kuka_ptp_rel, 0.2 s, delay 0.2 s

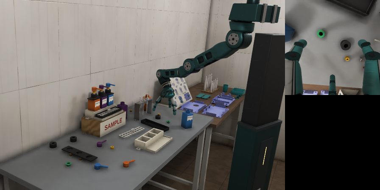R joints -5 50 25 4 -115 6, 536 49 72, 0 0 -100, 100 0 0, 148, tips 0 -84 153, 73 42 153, -73 42 153. Torso joints 811. Base. Camera -847 1335 702, 76 -59 -28, -60 -80 6

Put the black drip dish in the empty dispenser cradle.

PTP_REL {A1 0.12, A2 -2.16, A3 4.73, A4 3.55, A5 -0.02, A6 5.24}
GRIP(133.1)
SET_thumb({thumb_x 0.0, thumb_y 12.0, thumb_z 0.0})
SET_index({index_x -10.0, index_y -6.0, index_z 0.0})
SET_middle({middle_x 10.0, middle_y -6.0, middle_z 0.0})
